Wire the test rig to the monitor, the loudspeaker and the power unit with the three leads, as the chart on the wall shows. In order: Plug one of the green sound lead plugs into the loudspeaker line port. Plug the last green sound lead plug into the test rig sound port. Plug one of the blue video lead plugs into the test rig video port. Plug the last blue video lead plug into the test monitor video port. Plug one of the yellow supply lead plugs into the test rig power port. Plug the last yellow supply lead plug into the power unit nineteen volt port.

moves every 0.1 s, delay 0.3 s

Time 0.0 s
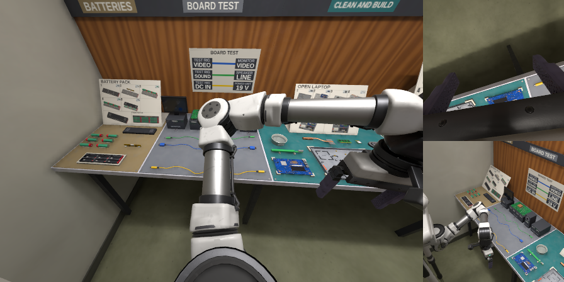C540 R585582294501600500402501521110e507550332

hold
B505501505
B518502517
B535504533
B547506545
B550507548
B543506541
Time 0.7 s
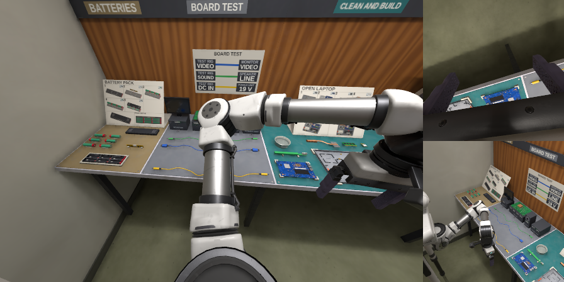C540 R585582295501600500402501521110e507550333

B529503528
hold
hold
hold
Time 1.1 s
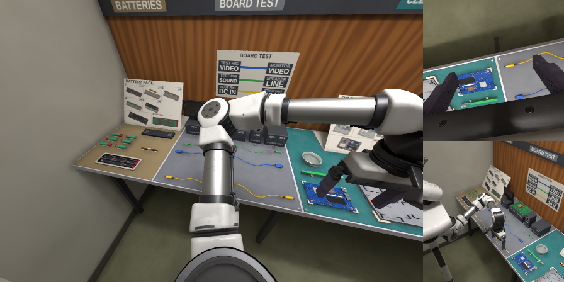C540 R585582294501600499402501521110e507550331

hold
hold
hold
hold
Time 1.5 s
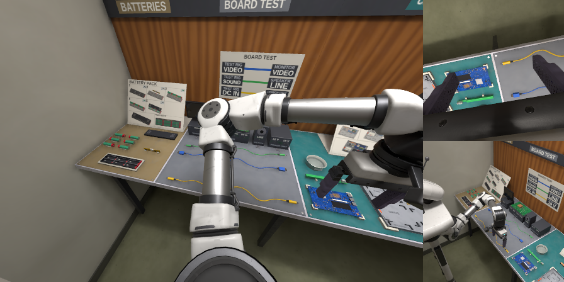C540 R585582294501600500402501521110e507550332

R501503509499496500493
R503507520497491499478
R505511534495484499500e479496498
R506514543494479498468e476495497
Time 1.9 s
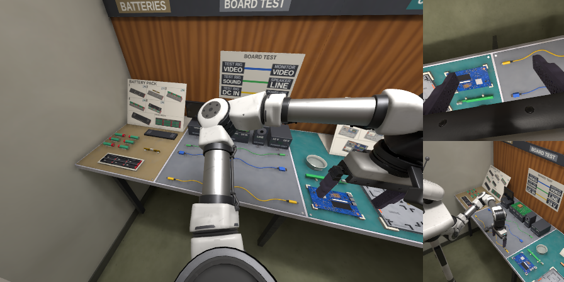C540 R585582296501600499402501519110e507550332

R507515550494475497500e479505500
R509517552494474496480
R509517554494473496500
R509516553494473495482
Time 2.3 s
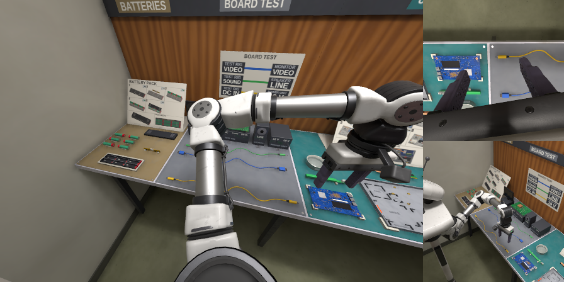C540 R588587312505600492400504491071e499551332

R509516554495473494500
R510517555496474494500
R510517555497474494500
R510516555497474493500
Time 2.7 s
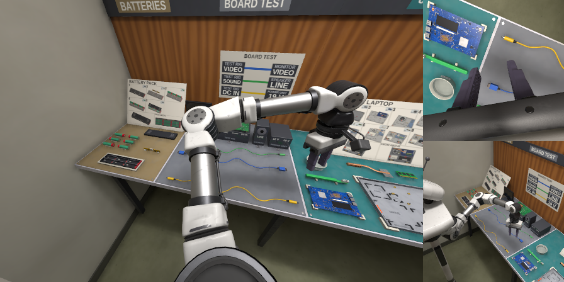C540 R591594334515598487411508454039e494558333

R510516555497473492500
R511517556498473492500
R511518555499473492500
R510521554500474492500
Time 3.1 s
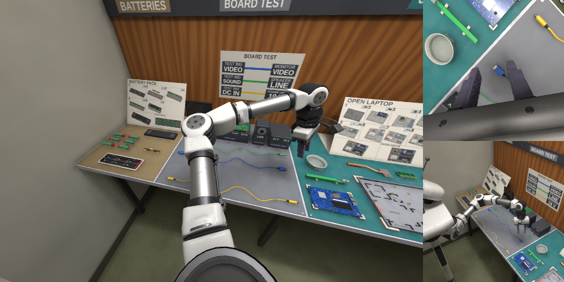C540 R594600354527596489431511428039e494562334

R509527547500475493500
R507533538500476493500
R505531524501482494500
R503524512501489496500
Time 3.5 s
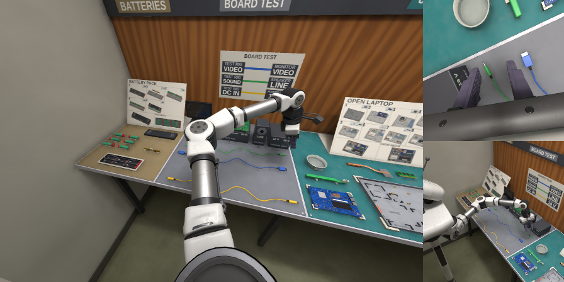C540 R597610379540592501468515406039e495570336

R503512503501495498500
R501505500
hold
hold
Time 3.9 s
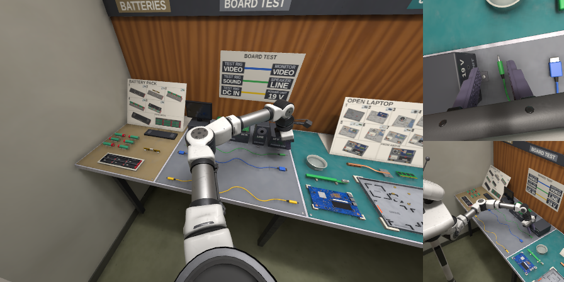C540 R598620386544589510487517402039e494575336

hold
hold
hold
R501499499
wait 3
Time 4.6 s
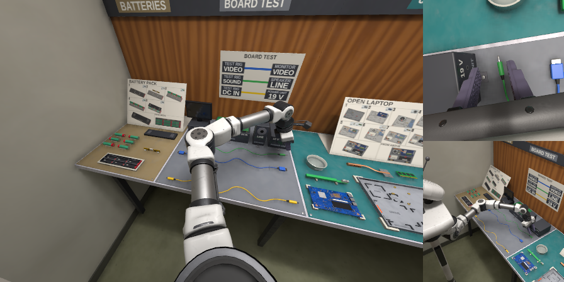C540 R598620386544589510487517402039e494575336

R498507501500500502494
R497515502500499504485
R496525503499499507500
R496530503499499508500
R497529503499499506500
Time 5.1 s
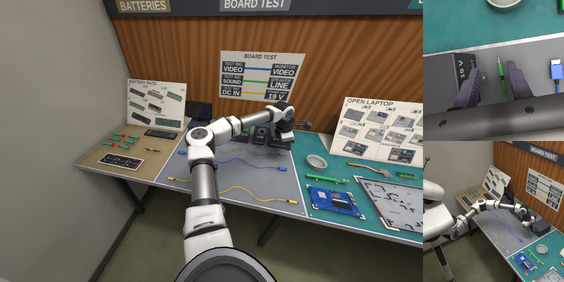C540 R598622386542590510487517402039e495575336

R498524502
R499517501
R499512500
hold
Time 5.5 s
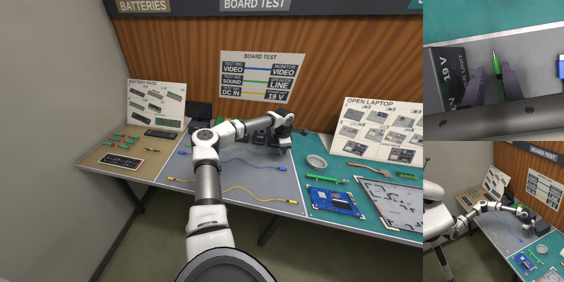C540 R597633387534593509487515402024e498578337

R500502500
hold
R500500500500500500476
hold
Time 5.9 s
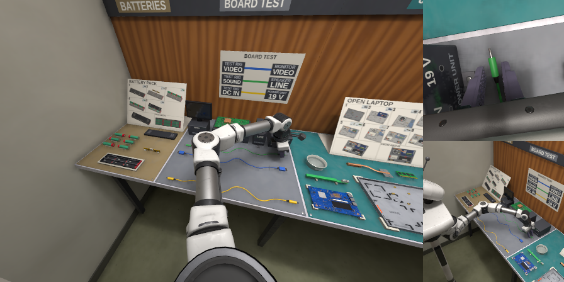C540 R597637387534593509487515402024e498580337

hold
hold
hold
hold
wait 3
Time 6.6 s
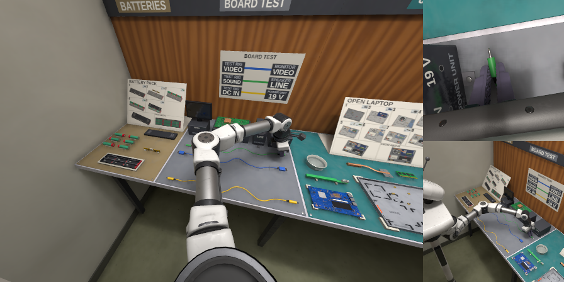C540 R597637387534593509487515402010e498580337

hold
R500493500500496500500
R498485500499490500500
R495479501498482500500
R491478502498475499500
R486480501498470499500
R481483501497468498500
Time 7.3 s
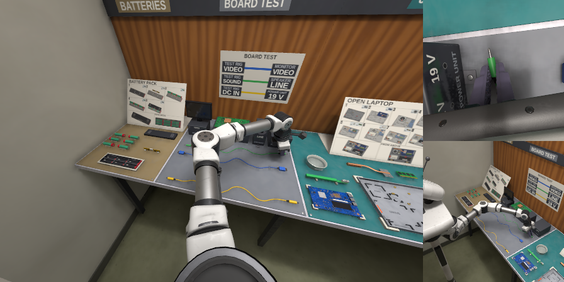C540 R596633387533594512496514401009e497576336

R477487501497468498500
R474492501498468497500
R473495501498468497500
R472498501498467497500
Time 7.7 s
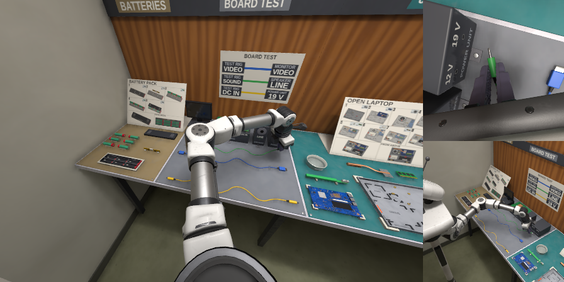C540 R590626387529593522538510408009e491569335

R471500502499467497500
R471502502499468497500
R472504504499469497500
R475507507500471498500e493500498
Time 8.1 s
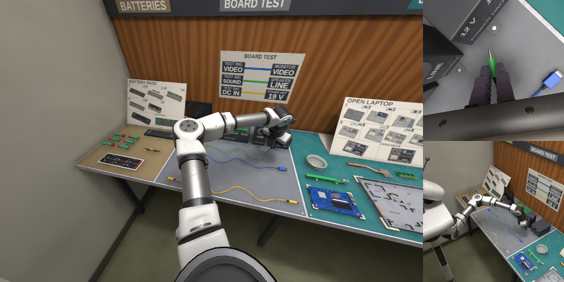C540 R579624388521593531575505434009e483564332

R483509508501478498500
R490509509500485499500
R496506506500492499500
hold
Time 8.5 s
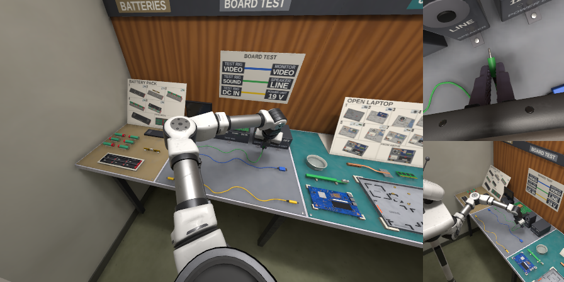C540 R568626390510592537595501470009e480563331

hold
R500500500
R501500501
R502500508497501501500
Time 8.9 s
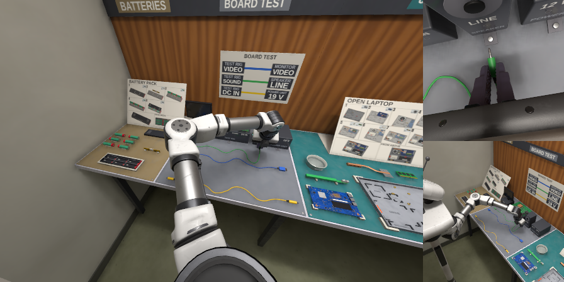C540 R566628392508592538598500480009e480564332

R504499514495502501500
R505499517495502501500
R504499515497501501500
R504499513498500500500
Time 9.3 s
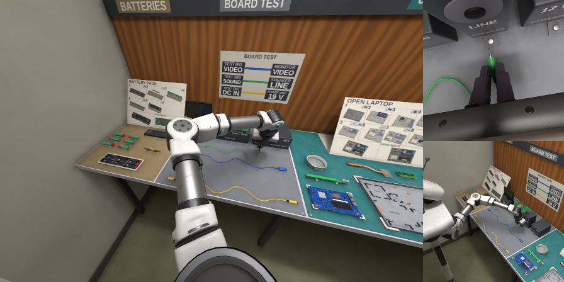C540 R567628394507593535598500479009e483565332

R503499511
R503499510
R503499510
R503500511
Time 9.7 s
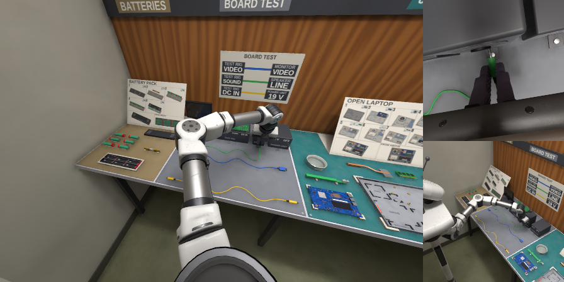C540 R568628400507595531598500478009e488566334

R503500512
R503500511
hold
R502500505
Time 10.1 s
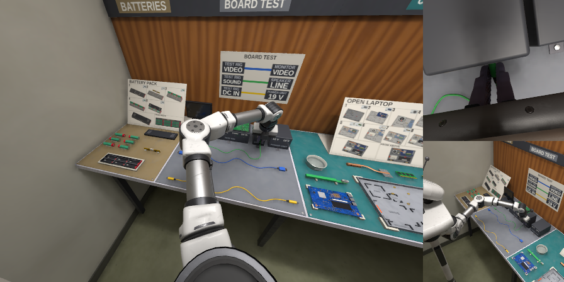C540 R569627403506595529598500478009e491567335

R501500502
R500500501
R500500499
hold
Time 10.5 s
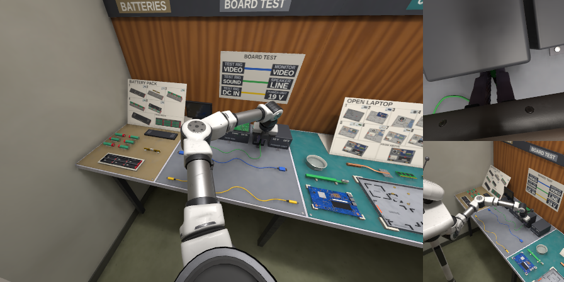C540 R569627403506595530598500478009e490567335

R500500499501500500500
hold
hold
R500499499500500500513
